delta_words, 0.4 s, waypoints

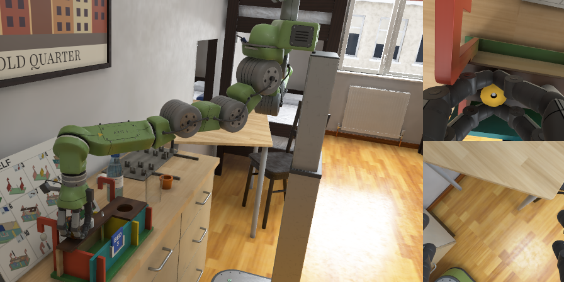R 352 461 2099, -25 90 37, 88 5 48, 126, tips 18 -74 147, 18 74 147, -18 74 147, -18 -74 147. L -311 573 847, 0 100 1, 14 -1 99, 0, tips 19 5 145, 18 -6 146, -18 -5 145, -18 6 146. Base. Camera 686, 3 32 95, 100 -9 0

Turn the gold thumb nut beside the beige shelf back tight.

Rt500500500i500500500m500500500r500500500 L right 0 open 14t500511501i500492500m500489501r500508500 B500500500
